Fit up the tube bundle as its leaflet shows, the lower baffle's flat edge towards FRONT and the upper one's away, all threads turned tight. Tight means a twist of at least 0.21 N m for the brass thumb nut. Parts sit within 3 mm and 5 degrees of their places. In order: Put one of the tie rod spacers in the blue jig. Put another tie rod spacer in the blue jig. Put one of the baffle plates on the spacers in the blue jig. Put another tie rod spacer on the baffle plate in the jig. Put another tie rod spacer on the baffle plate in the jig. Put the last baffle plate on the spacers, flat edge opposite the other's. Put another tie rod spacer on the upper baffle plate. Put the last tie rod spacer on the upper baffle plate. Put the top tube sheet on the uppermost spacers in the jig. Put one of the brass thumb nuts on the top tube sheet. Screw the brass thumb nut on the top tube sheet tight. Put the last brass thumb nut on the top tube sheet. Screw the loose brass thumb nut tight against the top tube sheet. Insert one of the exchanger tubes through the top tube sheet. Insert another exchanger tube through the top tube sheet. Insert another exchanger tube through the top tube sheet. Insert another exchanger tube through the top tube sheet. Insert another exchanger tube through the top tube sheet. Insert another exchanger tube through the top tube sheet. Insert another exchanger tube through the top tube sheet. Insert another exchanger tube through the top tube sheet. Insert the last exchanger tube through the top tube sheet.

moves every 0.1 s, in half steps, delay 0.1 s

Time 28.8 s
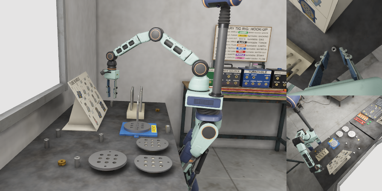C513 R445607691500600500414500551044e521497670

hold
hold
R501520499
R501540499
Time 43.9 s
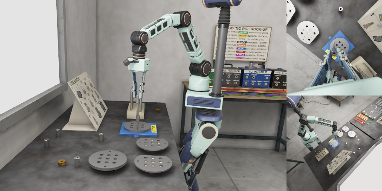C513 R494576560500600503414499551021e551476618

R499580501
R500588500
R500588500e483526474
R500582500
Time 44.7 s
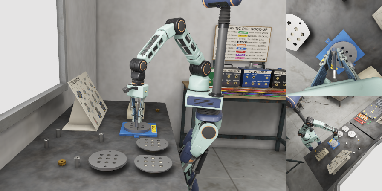C513 R494609560501600503414499551021e543487610

R499512501
hold
R500500500
hold
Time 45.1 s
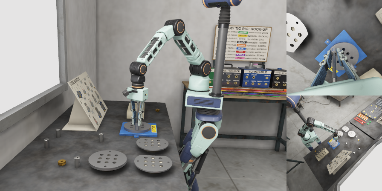C513 R494611560501600502414499551021e542487610

hold
R500500500500500500540
R499498501500500500540
R500498500500500500540
R501498499500500500540
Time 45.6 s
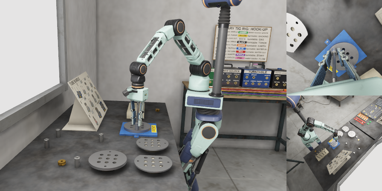C513 R494611560501600502414499551037e542487610

R501500499500500500540
R500500500500500500540
R500500500500500500540
R500500500500500500540
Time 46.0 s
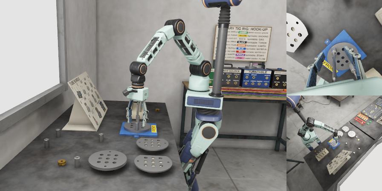C513 R494611560501600502414499551093e542487610

R500500500500500500538
hold
hold
hold
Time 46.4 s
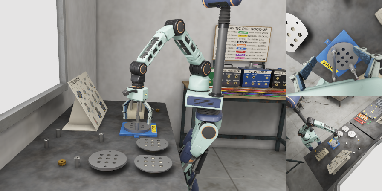C513 R494611560501600502414499551138e542487610

R500492497
R501474493500502500500
R501472474500512500500
R504488447500526500500
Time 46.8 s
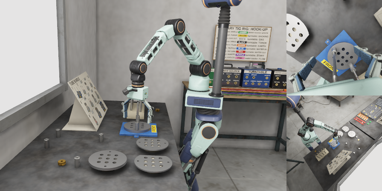C513 R494607559500600502415499553138e544486610

R507506429500534500500
R507508423500536500500
R510506429499536501500
R513508434499536501500
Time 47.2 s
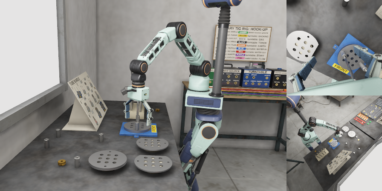C513 R495607544501600502431499572138e545494600

R519508439499536501500
R522508442499536501500
R525506448499536501500
R528506453500536500500
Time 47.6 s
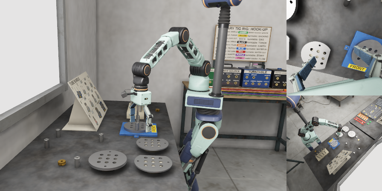C513 R499609531501600502453499588138e548500592

R531506456499538501500
R534508458497538500500
R536506460497536500500
R538506464500536500500
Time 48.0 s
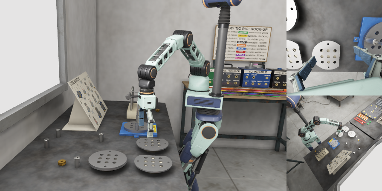C513 R506610522501600501480500598138e553503586

R534508471500532500500
R526510480499522501500
R515512489500514500500
R507512495
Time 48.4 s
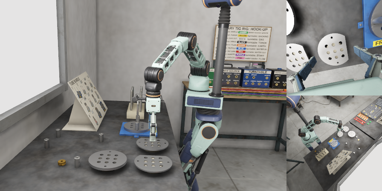C513 R513612516500600501500499600138e557505583

R501508499
hold
hold
hold
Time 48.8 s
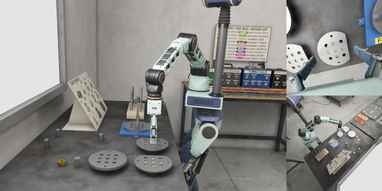C513 R513614516501600501502499600138e557506583

R500520494
R500538492500498500500
R501544493
R500534497
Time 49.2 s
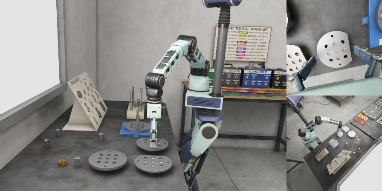C513 R513620514501600501501499600138e556510581

R501522501
R500514500
hold
hold
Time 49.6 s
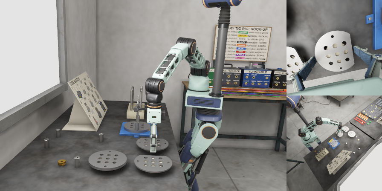C513 R514623514501600501501499600138e555512580

hold
R500500500499500501460
R500500500499500501460
R500500500500500500460
R500500500500500500460
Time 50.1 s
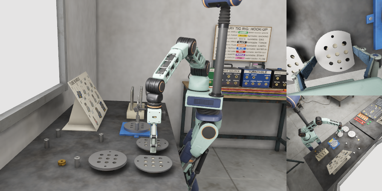C513 R514623514500600500501500600126e555511580

R500500500500500500490
R500500500501500499490
R500496500500500500490
R500476500
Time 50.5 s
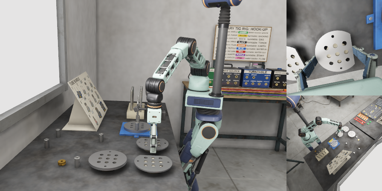C513 R514623514501600500501500600126e555511580

R499452501
R492426503
R485414505500502500500
R478428507501516499500
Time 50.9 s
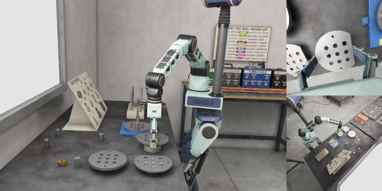C513 R513613515500600500501500600126e556505583

R472450510501530499500
R464462513500534500500
R458458514500536500500
R457456518500536500500
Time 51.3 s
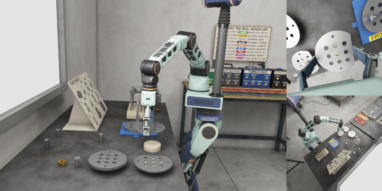C513 R506602517501600500522500598126e554503585

R457458521500536500500
R462456525500536500500
R466456529500536500500
R466456532500536500500
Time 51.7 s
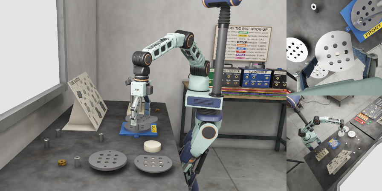C513 R497593522501600500548499588126e552501588

R470456537500536500500
R474456538500536500500
R480458544501536501500
R483458549500536500500
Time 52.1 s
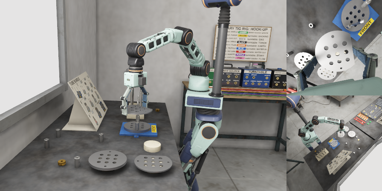C513 R491585530501600499570500571126e551496593

R486456555501536499500
R489456560501536499500
R494458564501536499500
R503458572500536500500e530452532
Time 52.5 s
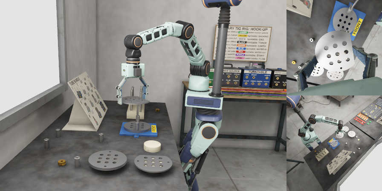C513 R488576542501600499587499549126e554487600

R507456579500536500500
R510456582501536499500
R510460579501534499500
R510472567503534500500
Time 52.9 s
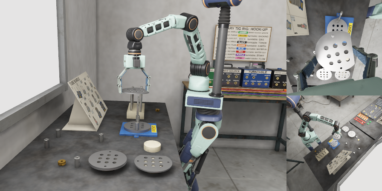C513 R489567559501600498597500523126e561476609

R509484556503534500500
R506504551501526499500
R504524549501516499500
R505546537501508499500
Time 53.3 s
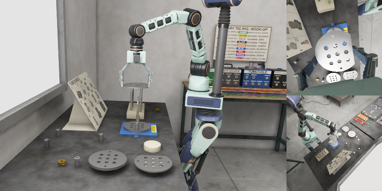C513 R491567571501600499600499502126e565471614

R504558520
R502550507
R501532501
R501514499
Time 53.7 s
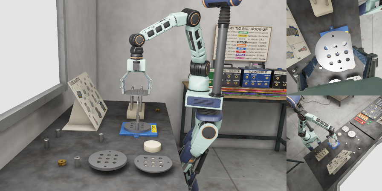C513 R491578575501600499600499500126e563473613

R500508500
R500504500
hold
hold
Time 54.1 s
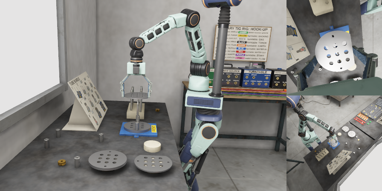C513 R491580575501600499600499500126e563474612

hold
hold
R501500501
R501504501500502500500
R501506499
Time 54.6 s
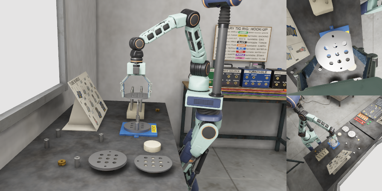C513 R491581575501600499600499499126e563474612

R501506499
R500506500
R501506501
R501504501
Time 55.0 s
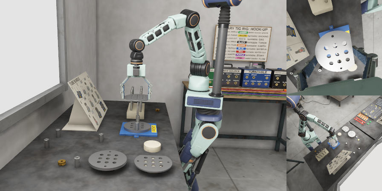C513 R491583575501600499600499499126e562474611

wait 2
R500496500
hold
R500512500
R500540500
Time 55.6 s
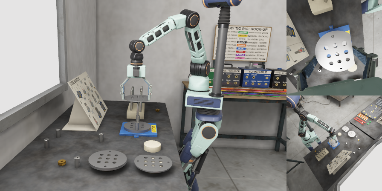C513 R491584575501600499600499499126e562475611

R500548500
R500530500
R500508500
hold
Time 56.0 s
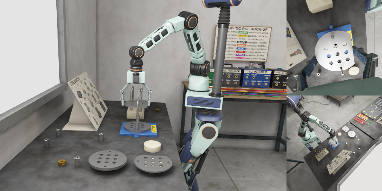C513 R491592575501600499600499499126e559477609

R500496500
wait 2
R500514500
R500534500499500501500
R500550500496500502500
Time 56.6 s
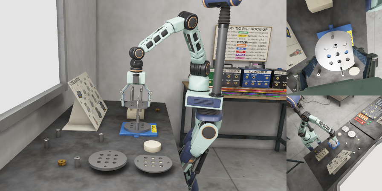C513 R491595575501600499600499499126e558478608

R500554500
R500554500497500500500
R500546500
R499532501497500503500
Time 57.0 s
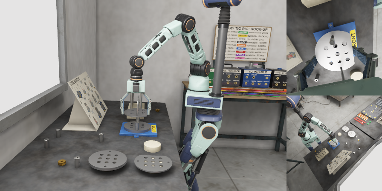C513 R491607575501600496600499500126e554482605

R500520500
R500512500
R500506500
hold
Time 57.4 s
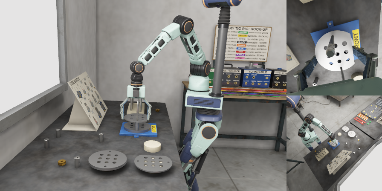C513 R491612575500600495600500500126e553484604

hold
hold
R500498500500500500512
hold
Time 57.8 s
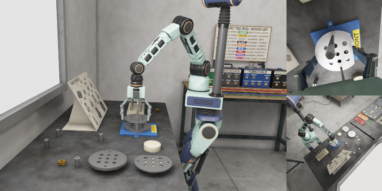C513 R491613575499600495600501500128e553484604

hold
hold
R501490501
R501470501
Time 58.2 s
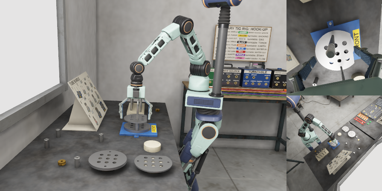C513 R491612575499600495600501500138e553483605

R500446500
R500424500
R500410500
R501402501
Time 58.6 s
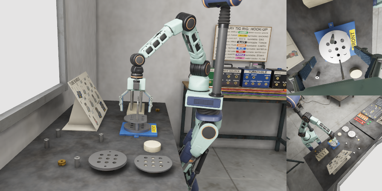C513 R491596575499600495600501500138e559477610

R501404501
R500402500
R500404500
R500404500
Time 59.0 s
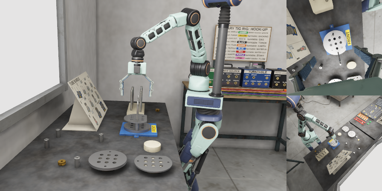C513 R491575575499600495600501499138e565471616

R500402500
R500402500
R500406500e512492508
R499412499
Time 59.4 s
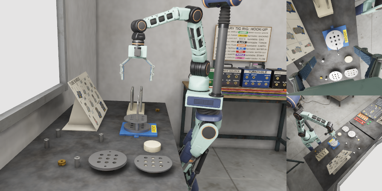C513 R491553575499600495600501499138e568467620

R500428497
R500448500
R500470500
hold
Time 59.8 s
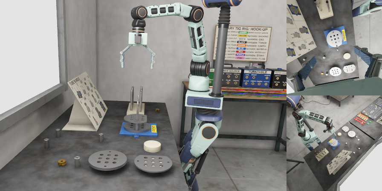C513 R491541575499600496600501499138e569467622

hold
hold
hold
hold
B500502500
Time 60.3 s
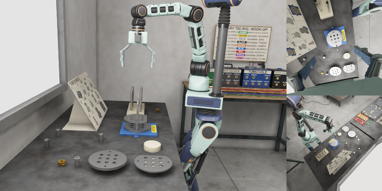C513 R491541575499600496600501499138e569467621

B500505501
B499507502
B499509502
B499512502
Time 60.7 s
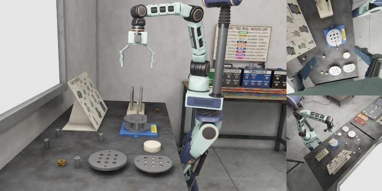C513 R491541571499600496600501500138e569467619

B499514503
B498516504
B498519504
B498521505
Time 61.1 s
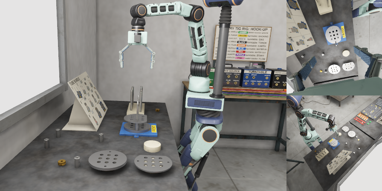C513 R491541564499600496600501501138e568467611

B498523505
B497524505
B497526506
R500500500 B497528507
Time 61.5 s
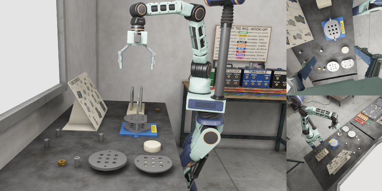C513 R491541551499600496600501502138e567467600

B497530507
B497532507
B496533507
B496534507
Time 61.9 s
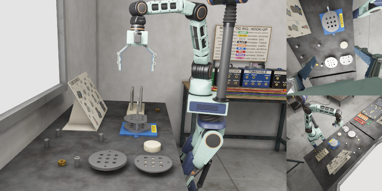C513 R491541535499600496600501505138e567467586

B496536508
B497537508
B496538508
B496538508
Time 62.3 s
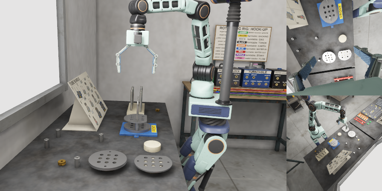C513 R492541517500600496600501507138e566467570

B496539509
B496539509
B496540509
B496540509
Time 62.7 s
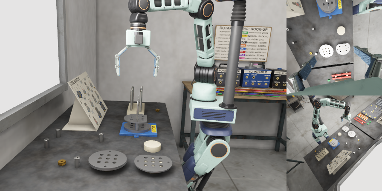C513 R493541497500600496600501510138e566467552

B496541509
B495540509
B495540509
B496540509
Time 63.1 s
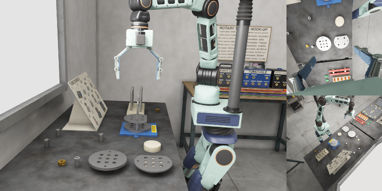C513 R495541477500600496599501512138e566467533

B496540509
B496540508
B496538508
B496537508
